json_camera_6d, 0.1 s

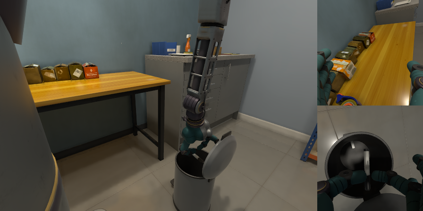R 223 262 828, 19 78 59, 89 -39 22, 11, tips 0 -24 208, 37 125 232, 0 16 211, -37 125 232. L -756 -279 489, 34 0 94, 85 44 -31, 202, tips 0 120 232, 37 -117 234, 0 -117 234, -37 -117 234. Camera 967, 0 -93 -37
{"right": {"position": [0.223, 0.262, 0.828], "rotation": [-0.403, -0.490, 0.773, 0.895, -0.389, 0.220], "gripper": 0.011, "thumb": [0.000, -0.024, 0.208], "index": [0.037, 0.125, 0.232], "middle": [0.000, 0.016, 0.211], "ring": [-0.037, 0.125, 0.232]}, "left": {"position": [-0.756, -0.279, 0.489], "rotation": [0.410, -0.900, -0.145, 0.847, 0.435, -0.307], "gripper": 0.202, "thumb": [0.000, 0.120, 0.232], "index": [0.037, -0.117, 0.234], "middle": [0.000, -0.117, 0.234], "ring": [-0.037, -0.117, 0.234]}}

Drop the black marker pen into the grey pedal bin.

{"right": {"position": [0.223, 0.262, 0.828], "rotation": [-0.402, -0.490, 0.773, 0.895, -0.389, 0.219], "gripper": 0.020, "thumb": [0.000, -0.026, 0.207], "index": [0.037, 0.140, 0.224], "middle": [0.000, 0.022, 0.211], "ring": [-0.037, 0.139, 0.225]}, "left": {"position": [-0.756, -0.279, 0.489], "rotation": [0.410, -0.900, -0.147, 0.847, 0.435, -0.306], "gripper": 0.202, "thumb": [0.000, 0.120, 0.232], "index": [0.037, -0.117, 0.234], "middle": [0.000, -0.117, 0.234], "ring": [-0.037, -0.117, 0.234]}}
